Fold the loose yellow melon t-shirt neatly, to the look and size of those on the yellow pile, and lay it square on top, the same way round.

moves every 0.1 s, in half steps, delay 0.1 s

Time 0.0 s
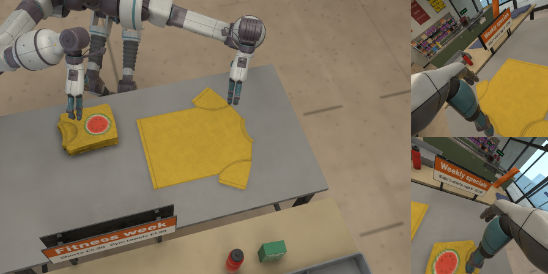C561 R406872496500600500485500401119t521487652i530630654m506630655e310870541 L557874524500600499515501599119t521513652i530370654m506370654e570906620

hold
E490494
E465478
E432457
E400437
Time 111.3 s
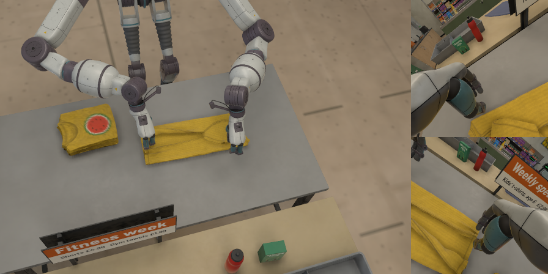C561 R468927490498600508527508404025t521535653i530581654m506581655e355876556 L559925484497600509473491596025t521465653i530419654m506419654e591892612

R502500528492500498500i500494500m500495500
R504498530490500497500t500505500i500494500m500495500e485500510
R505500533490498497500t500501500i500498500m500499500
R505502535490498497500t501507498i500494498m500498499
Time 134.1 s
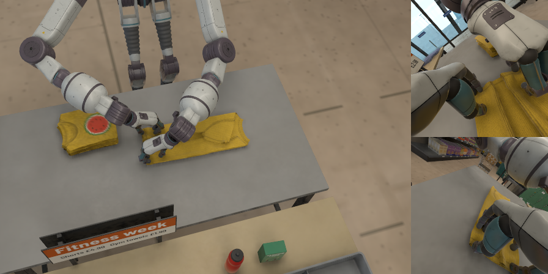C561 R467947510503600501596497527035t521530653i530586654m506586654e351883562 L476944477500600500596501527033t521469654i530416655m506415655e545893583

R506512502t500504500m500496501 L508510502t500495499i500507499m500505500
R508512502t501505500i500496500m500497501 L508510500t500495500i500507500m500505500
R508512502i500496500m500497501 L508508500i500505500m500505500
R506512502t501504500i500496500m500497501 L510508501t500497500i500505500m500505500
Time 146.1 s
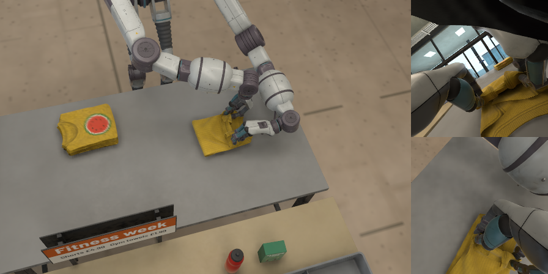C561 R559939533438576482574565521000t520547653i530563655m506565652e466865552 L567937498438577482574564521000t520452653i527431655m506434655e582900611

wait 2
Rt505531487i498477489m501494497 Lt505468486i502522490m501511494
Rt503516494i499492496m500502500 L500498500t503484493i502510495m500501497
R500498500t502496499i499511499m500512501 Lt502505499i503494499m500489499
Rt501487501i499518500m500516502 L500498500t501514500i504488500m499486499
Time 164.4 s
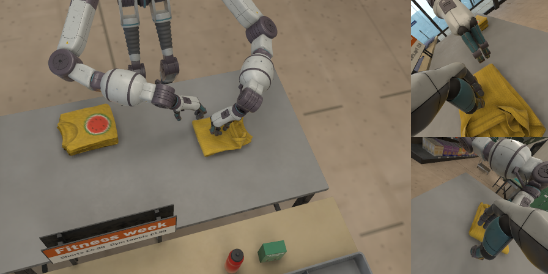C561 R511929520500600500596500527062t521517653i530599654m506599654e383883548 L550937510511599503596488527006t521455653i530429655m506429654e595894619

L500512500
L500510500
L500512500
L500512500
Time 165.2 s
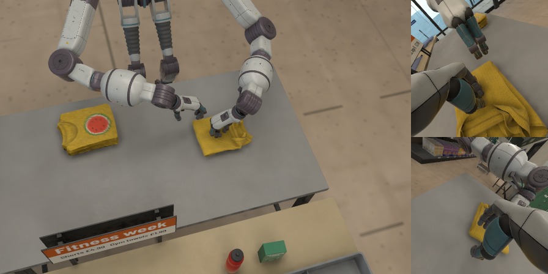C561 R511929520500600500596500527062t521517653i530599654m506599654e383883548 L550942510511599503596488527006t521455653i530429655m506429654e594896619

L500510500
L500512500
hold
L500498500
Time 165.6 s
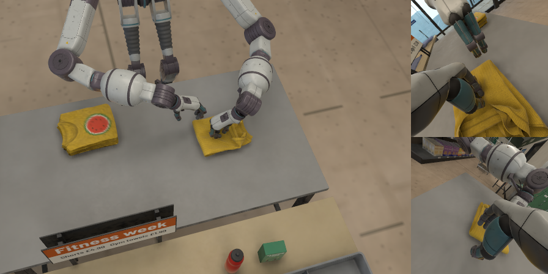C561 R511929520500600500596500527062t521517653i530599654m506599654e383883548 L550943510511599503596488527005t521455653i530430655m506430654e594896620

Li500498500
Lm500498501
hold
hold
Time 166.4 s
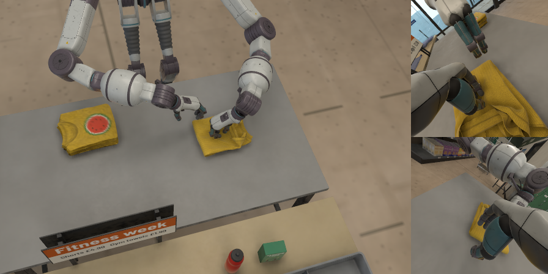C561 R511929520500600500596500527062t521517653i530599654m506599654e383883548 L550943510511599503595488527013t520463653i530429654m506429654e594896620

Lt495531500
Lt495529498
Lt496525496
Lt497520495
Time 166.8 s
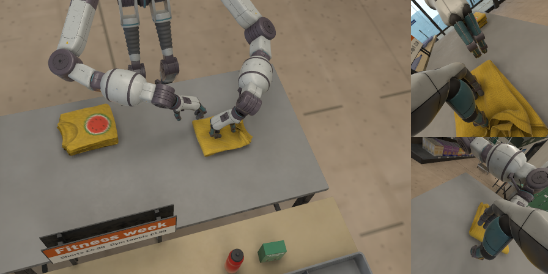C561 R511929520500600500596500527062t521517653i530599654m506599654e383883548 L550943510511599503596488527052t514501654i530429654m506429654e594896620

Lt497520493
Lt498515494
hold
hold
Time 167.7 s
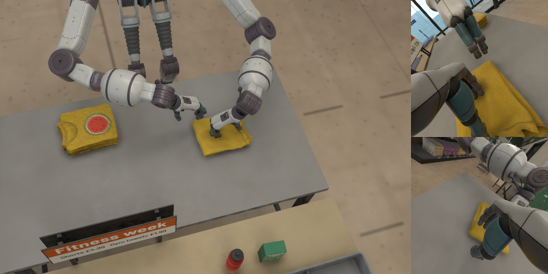C561 R511929520500600500596500527062t521517653i530599654m506599654e383883548 L551941510511599503595488527077t510526646i530428654m506428655e594896620

L498460499
L498474499
hold
hold
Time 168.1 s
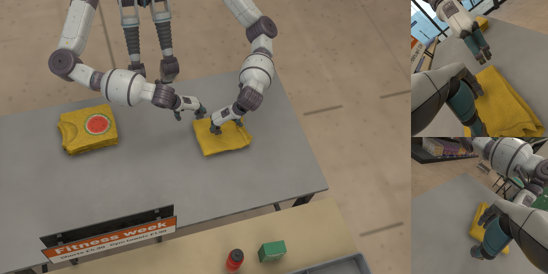C561 R511929520500600500596500527062t521517653i530599654m506599654e383883548 L550934510512599503595488527078t510526646i530428654m506427655e595893619

hold
hold
hold
R506500500501500498500t500503500i500497500m500497500 L496496491t511484507i500479500m500480499
R513502499t500505500i500495500m500495500 L491492481t511481507
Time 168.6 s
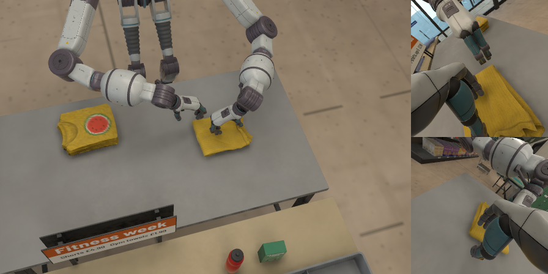C561 R511929520500600500596499527062t521517653i530599654m506599654e383883548 L550934510511599503595488527078t511526646i530428654m506427655e595893619

R516504501501500496500m500495500 L485490473t509480506
R516504501502500494500t500501500i500499500m499500500 L484490468t503486502m500494500
R518504501502500494500t500506499i500496499m500498499 L481490465t501488501
R521504500502500494500t500501500i500499500m500499500 L479490465t500489500
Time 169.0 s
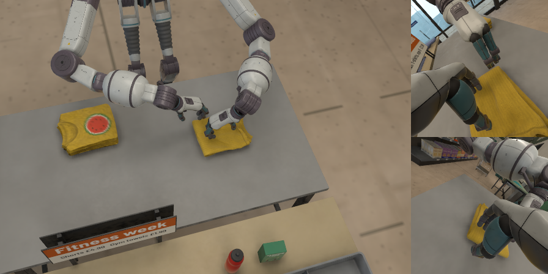C561 R515930520504600501596496527054t521521653i530595654m506595654e385884548 L547932504511599504596488527075t521503653i530407654m506407654e592892613

R523508500502500492500t500502500i500498500 L475496464t500489500
R521510500500500492500t500508499i500495500m500497500 L476498462t500489500
R517514499500500492500t500501500i500499500m500500501 L471506464t500489500
R513516498502500492500t500498500i500501500 L472508467t500489500
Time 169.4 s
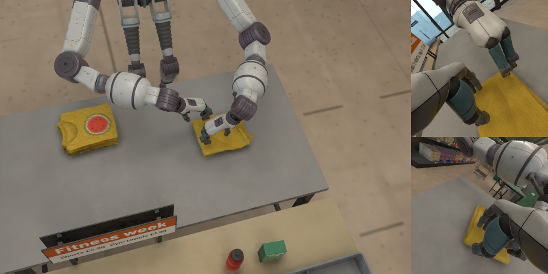C561 R520932520509600502596491527044t521527653i530591654m506593654e387887549 L542932496511599504596488527061t522489653i530407654m506407654e586890606

R511516499502500494500m500501500 L473510471t500498500
R511514499502500494500 L474510474498502499500t500493500i500505500m500503500
R510514501502500494500 L479510479t500498500i500499500m500499500
R506512500501500496500 L482510482t500495500i500499500m500499500
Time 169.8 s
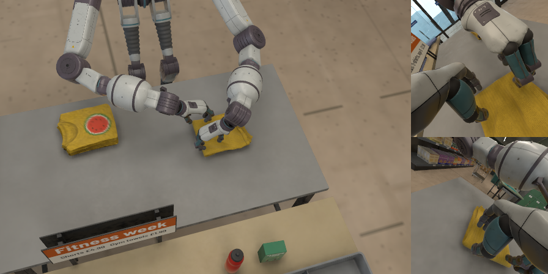C561 R522935520513599504595486527049t521523653i530593654m506593654e389890550 L536934490511599503596488526052t522481653i530410654m506408654e579889600

R502506499 L491506489
hold
hold
hold
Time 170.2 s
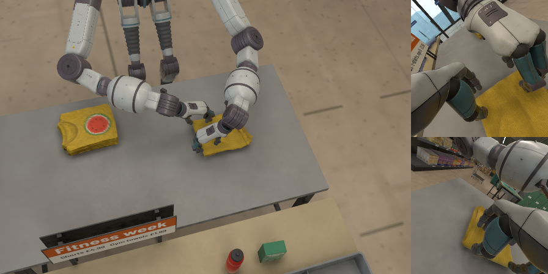C561 R523936520514599504595485527050t521523653i530593654m506593654e389892551 L534935488512599503596488526050t522478653i530407654m506407654e577889597

R500500500501500498500
hold
R500502500 L500502500
R500506500 L500504500
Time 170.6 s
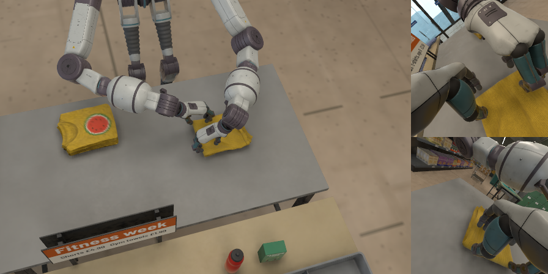C561 R523936520515599505595484527050t521523653i530593654m506593654e389892551 L534935488512599503596488526050t522478653i530407654m506407654e577889598

R500510500 L499508502
R501512498 L499512502
R501512498 L500512500
R500512500 L498512499
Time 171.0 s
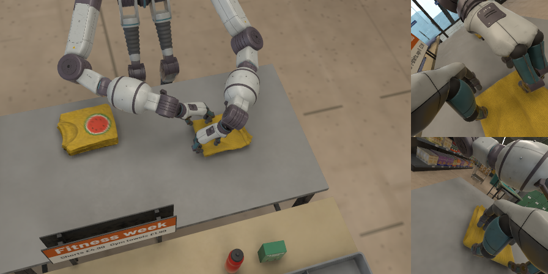C561 R523938520515599505595484527050t521523653i530593654m506593654e389893552 L535937489512599503596488526050t522478653i530407654m506407654e577890598

R500512500 L498512501500498500500
R500512500 L499512502
R502512501 L502510501
R502510501e498498499 L500510500
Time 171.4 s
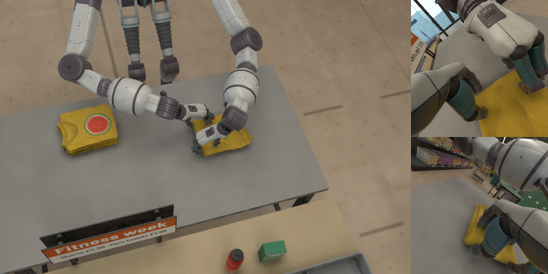C561 R523941520515599505595484527050t521523653i530593654m506593654e389894552 L534939489512599503595488527050t522478653i530407654m506407654e576891598

R500510500 L498512501
R499510498 L498512501
R500514500 L500510500
R500512500 L500510500e502496501
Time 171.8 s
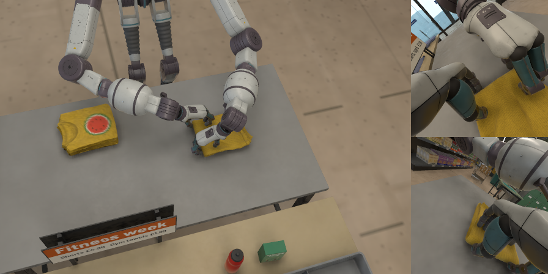C561 R523943520515599505595484527050t521523653i530593654m506593654e390894552 L534942489512599503595488527050t522478653i530407654m506407654e576892599

R500512500 L500510500e502496501
R500512500 L500510500
R500512500 L499512502
R501510498 L500510500
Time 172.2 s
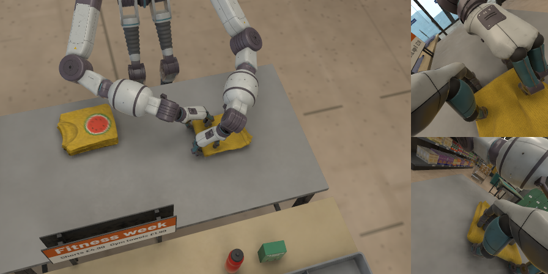C561 R523946520515599505595484527050t521523653i530593654m506593654e390895553 L534944489512599503595488527050t522478653i530407654m506407654e576892599

R500510500 L500508500t500499500
R500500500 L500500500
hold
Lt500499500
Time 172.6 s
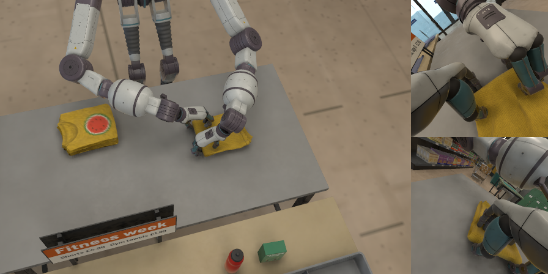C561 R523946520515599504595484527050t521523653i530593654m506593654e390896553 L534944489512599503595488527050t521478653i530407654m506407654e576893599

hold
Rm500499500
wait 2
R502502501 L500502500
R502504501 L500504500
L500506500
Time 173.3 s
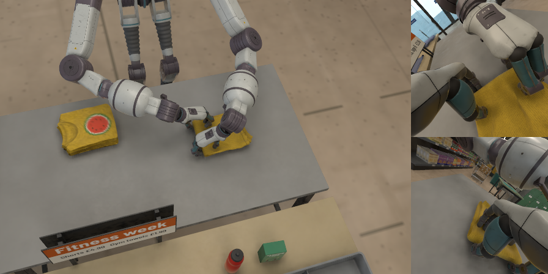C561 R523946520515599505595484527050t521523653i530593654m506593654e390896553 L534944489512599503595488527050t521477653i530407654m506407654e576893599

R500506500
L502508501
Rm500500501 Li500499501
Rt500500501 Lt499499500
hold
L502508499501500498500i500498500
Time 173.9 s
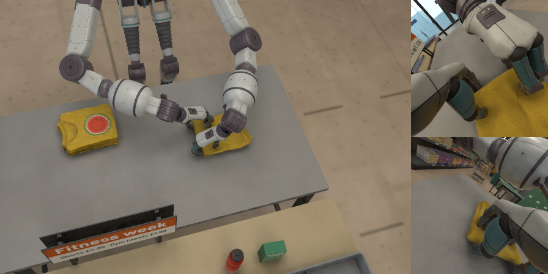C561 R523946520515599504595484527049t521523653i530593654m506593655e390896553 L534944489511599503596489527049t521477653i530408655m506407654e576893599

Lt500499500
R502508501501500498500t500502500m500498500 Lt500498500i500501500m500501500
R504506501t500505499i500497500m500494499 Lt500495500i500505500m500504500
R506506502t500506499i500496500m500494499 L506506502m500505500
R508504500m500494500 L510506503t500495500i500505500m500505500
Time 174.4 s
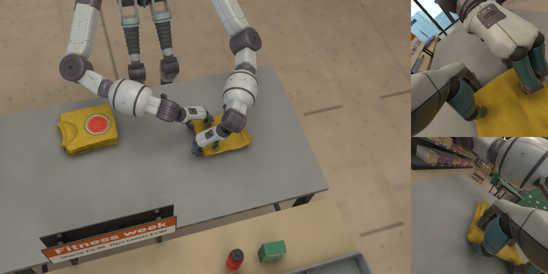C561 R524946520515599504595484527044t521526653i530591654m506590655e390896553 L534944489511599503596488527045t521475653i530409655m506409654e575893599

R508504500t500504500i500496500m500495500 L510506501t500495500i500505500m500505500
R508504502i500496500m500495500 L508504502t500496500i500505500m500505500
R506502502m500494500 L508504502t500496500i500505500m500505500
R508504502t500503500i500496500m500495500 L508504502t500496500i500505500m500505500
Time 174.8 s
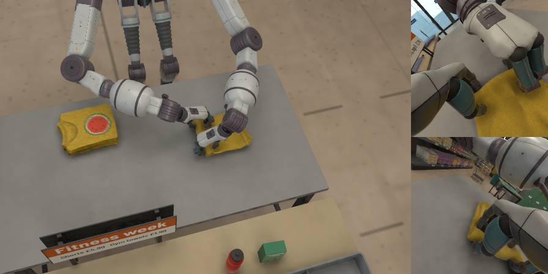C561 R525946520516599504595484527035t521530653i530586654m506583655e391896553 L536944490512599503595488527033t521469653i530415655m506415654e576893600

R508504502t500504500m500495500 L508504502t500496500i500505500m500505500
R508504502i500497500m500494499 L510506503t500496500i500505500m500505500
R506504502t500504500i500497500m500495500 L510506501t500496500i500506500m500505500
R506504502t500504500i500497500m500495500 L508504500t500495500i500506500m500505500
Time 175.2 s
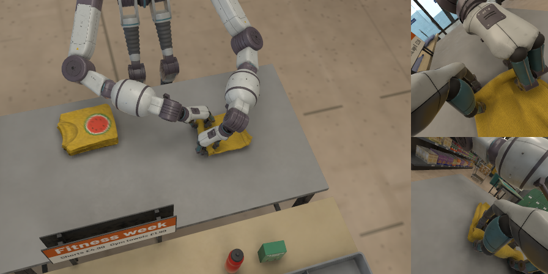C561 R527946521516599504595483527026t521533653i529582654m506577654e392896553 L537945490512599503595488527023t521465653i530420655m506421655e577893600

R506504502t500504500i500497500m500496500 L508506502t500495500i500506500m500505500
R506504500t501505500i500497501m500495500 L510506503t500495500i500507500m500506500
R506504500t501505500i500497501m500495500 L510506503t500494499i500508499m500506499
R506506502t501506500i500496500m500495500 L508506502t500494500i500509499m500507499
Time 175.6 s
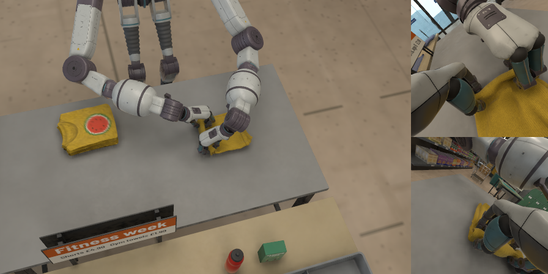C561 R528946521516599504595483527019t521536653i529578655m506572655e394897553 L538944490512599503595488527015t521461654i530425656m506425655e578893601

Rt500506500i500494500m500495500 Lt500499499m500507499
R500506500t500506500i500494500m500495500 L504508501i500503499
Rt500507499i500495500m500500499 Lm500507499
Rt501502499i500493499m500500499 Lm500507499
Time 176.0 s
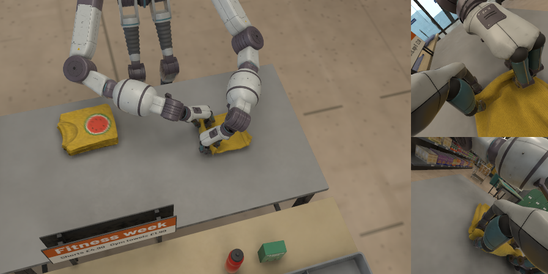C561 R529946521516599504595483527011t520539654i529573655m506569655e394897553 L539944490512599503595488527013t521463654i530429656m506430655e578893601

Rt501502499i500493499 Lt500498500m500507499
Ri500493499 Li500503499m500503499
Ri500493499m500500501 L504508499t501486497i500510497m501505497
Rt502514497i500493497m500497499 Lt502473491i499518493m501509494
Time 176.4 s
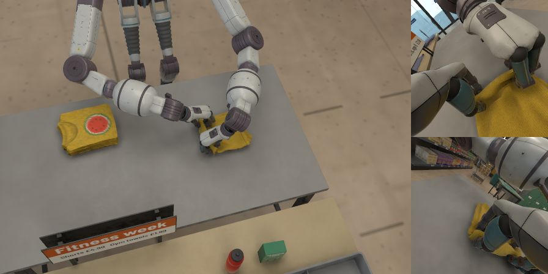C561 R529946521516599504595483527011t520538654i530569655m506570654e394897553 L539944490512599503595488527012t522464654i530429655m505434656e578893601

Rt503527492i500485494m501492497 Lt504462485i499524489m501514493
Rt505538485i499478489m501488494
Rt505537484i499477489
Li503522491
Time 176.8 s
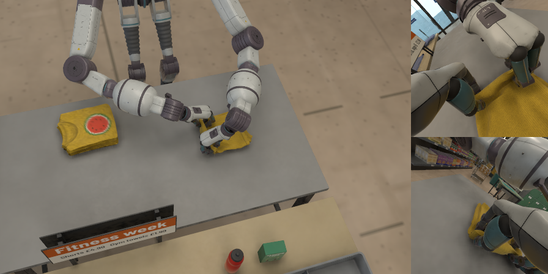C561 R529946521516599504595483527005t521543653i532566654m506569654e394897553 L539945490512599503595488527005t522460653i526433653m504437654e578893601

R500508500 Lt504464486
Lm503512494
Rm501488495 Lt504463485i504522490
Rt506536485 Li504523490m502513494
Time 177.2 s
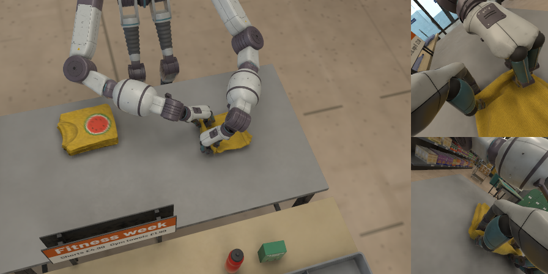C561 R528946521516599504595483527004t519543653i528567654m506569654e394897553 L539945490512599503595488527005t521460653i525434654m506436655e578893601

Ri501477490
hold
hold
Ri498476489
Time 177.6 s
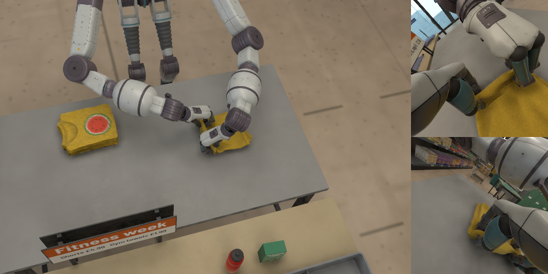C561 R529946521516599504595483527004t520543653i531566655m507568654e394897553 L539945490512599503595488527004t522460653i528434654m507437655e578893601

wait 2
R500500500499500502500 L502498501
R502490501 L504490501501500502500
R502480501501500504500 L506480500
R502474501501500504500 L506474500499500502500
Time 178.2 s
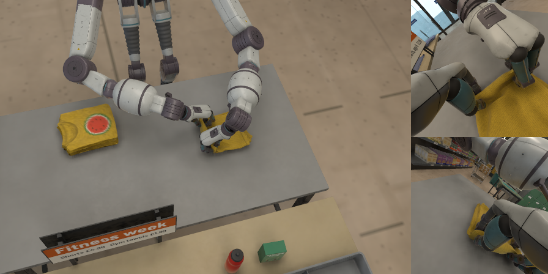C561 R529945521515599504595484527004t521543653i531566655m507568654e394896553 L539943491511599503596488527004t522461653i528435654m507437655e578892601

R504466501499500504500 L504466499499500504500
R505464504499500504500m500488494 L504464501
R507460504499500504500 L506460502499500502500
R508460502499500504500 L508460502499500502500
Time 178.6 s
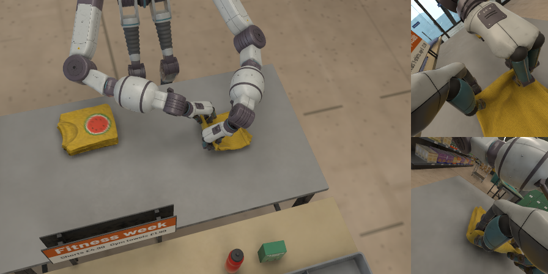C561 R529937521512599503596487527004t521543653i531565655m507568654e395893550 L540936491509600503596490527004t522461653i528435654m507437655e580890601

R508460502 L508460502499500504500
R509458505499500502500e508474486 L510460501
R509460505499500504500 L510460503501500502500
R510462503 L510460503501500504500
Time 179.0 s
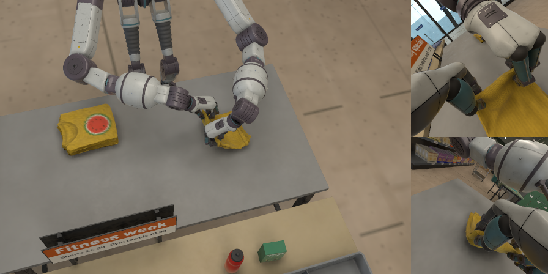C561 R531928522511599503596489527004t520543653i531565655m507568654e397888548 L542927491507600502596492527004t522460653i528434654m507437655e582888601

R508466502501498502500 L508466502
R508468502501500502500 L508470500499500502500
R508472502499500502500 L506474502
R506478502 L506480502
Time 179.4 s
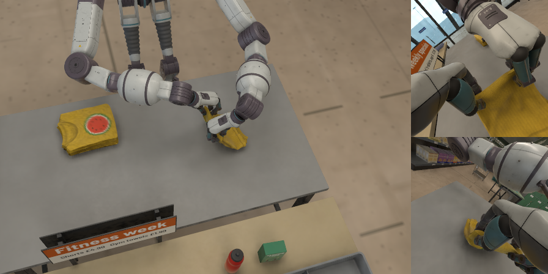C561 R533921522509600503596491527004t520543653i531565655m507568654e399884546 L544919491505600502596495527004t522460653i528434654m507437655e584885601

R502488501499500502500 L504488501
hold
hold
hold
hold
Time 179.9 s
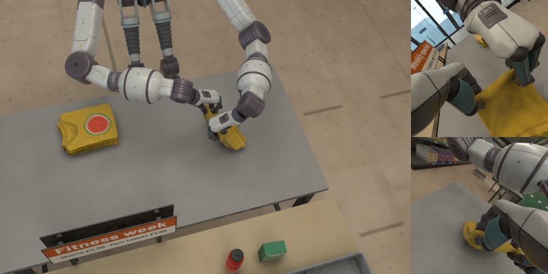C561 R534919522508600502596492527004t520543653i531565655m507568654e400882545 L544917492505600502596495527004t522460653i528434654m507437655e585884601

hold
R503490503 L502490501499500502500
R505478504 L504478501
R507470504 L508470502
R507468504499500502500 L508470502e511482499
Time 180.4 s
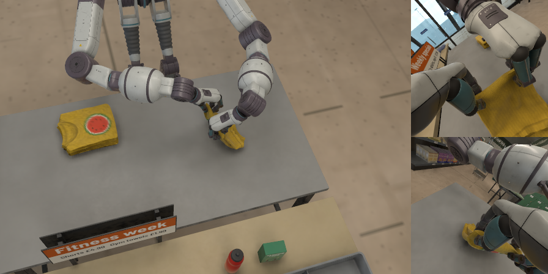C561 R534916523508600502596492527004t520543653i531565655m507568654e400881544 L545914492504600502596496527004t522460653i528434654m507437655e585884601

R507466504 L508466502499500502500
R507464504e509474490 L508464502
R505462504 L506462502499500502500
R503458503499500502500 L503460503
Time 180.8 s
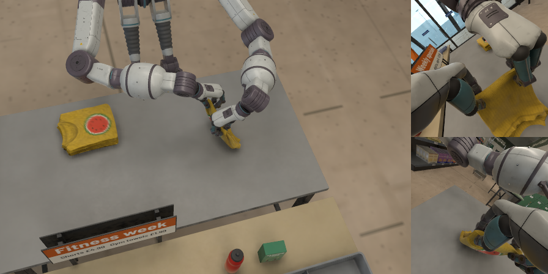C561 R536908524507600502596493527004t520543653i531565655m507568654e402877543 L546907492503600501596497527004t522460653i528434654m507437655e587880601

R501460502 L503458505499500502500
R501454502499498502500 L501456502
R497454503 L498454501499500502500
R493452504499500502500 L493454502499500502500
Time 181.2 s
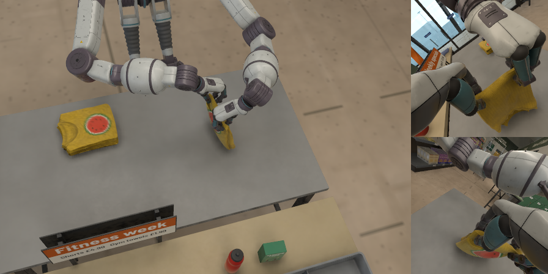C561 R536899524506600502596494528004t520543653i531565655m507568654e404872541 L547898493502600500596498527004t522460653i528434654m507437655e588877600

R486452504499500504500 L489452503499500504500
R482452505 L482450503
R478454504501500504500e486468492 L477452502499500502500m500514493
R473452500 L473452500499500504500
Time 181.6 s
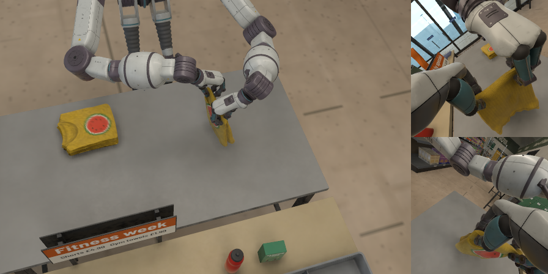C561 R533889525504600501596496527004t520543653i531565655m507568654e403867539 L544887494500600500596500527004t522460653i528434654m507436655e588874599

R466454503499500504500 L468454501t504462485i501523490
R462456503499500504500 L464456502501500504500i501524489
R458460502499500504500 L458460502e491484487
R456464502501500504500 L456464502499500504500t504461485
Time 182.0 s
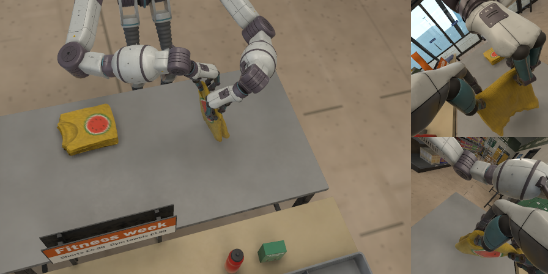C561 R526879525502600500596498527004t520543653i531565655m507568654e398861538 L536877494497600499596503527004t522460653i528434655m503438655e586871596

R454468501501500504500 L454468501m504513493
R452472501 L452472501i500525489
R448476500 L448476500499500502500t503461484
R446480499499500502500e457486506 L448480500
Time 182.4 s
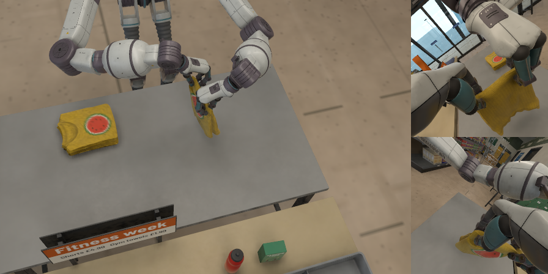C561 R516872526500600500596500527004t520543653i531565655m507568654e391857539 L526871495496600499596504527004t523460654i529434655m506437655e584869593

R446486499499500504500e454486508 L446484499499500502500
R448488500e458490509 L448486500
R448492500501500502500e457496511 L448490500499500502500
R447492497501500502500e457496511 L446492499499500504500
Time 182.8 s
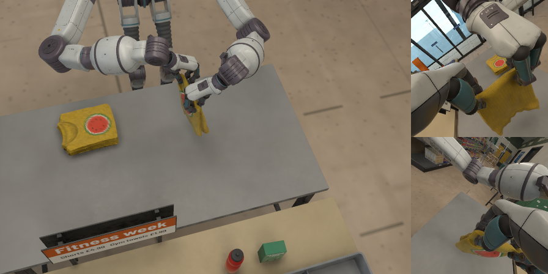C561 R504869526499600499596501527004t520543653i531565655m507568654e381855540 L515867495495600499596505527004t523460654i530434655m506437655e580868590

R448496500e459496511 L447496497
R448498500499500504500 L449498498
R449498498499500504500 L451496498499500502500
R452500499 L452500499
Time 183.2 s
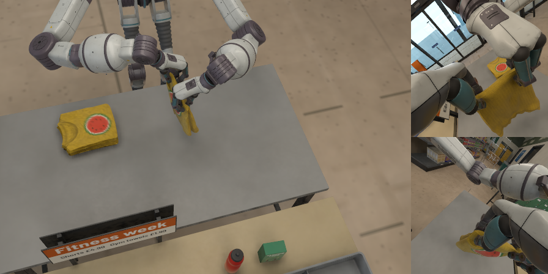C561 R493868525497600499596503527004t520543653i531565655m507568654e372855543 L503866494494600498596507527004t523460654i530434655m506437656e575869587

R454502499 L454502499
R454502499 L454502499499502502500
R457502498499500502500 L459502499
R461502499 L461502499499500502500
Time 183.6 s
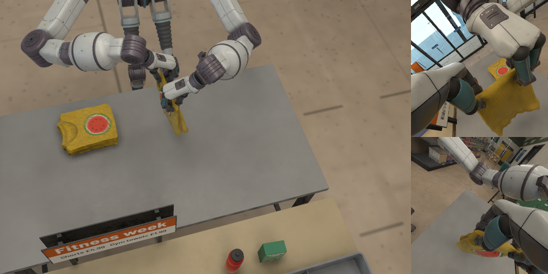C561 R483869525497600499596503527004t520543653i531565655m507568654e363855546 L493867494493600498596508527004t523460654i530434655m506437656e570870584

R465502498501500502500 L463500500
R467502499 L467502499
R469502499499500502500e473492513 L469502499499500502500e489498495
R473502500 L473502499
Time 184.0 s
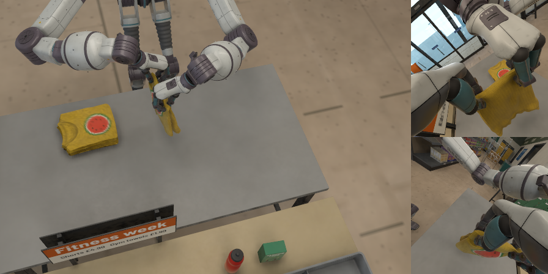C561 R475869525496600499596504527004t520543653i531565655m507568654e357856549 L486867494492600498596508527004t523460654i530434655m506437656e566870582

R484500499 L484500499
hold
hold
hold
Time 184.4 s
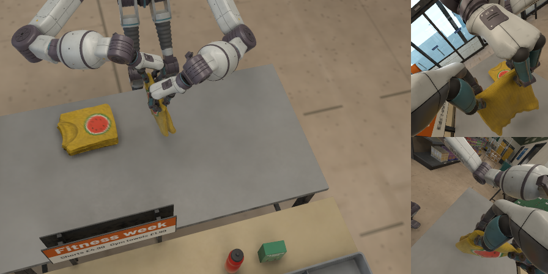C561 R472869525496600499596505527004t520543653i531565655m507568654e354855551 L482867494491600498596509527004t523460654i530434655m506437656e564870581

hold
hold
hold
hold
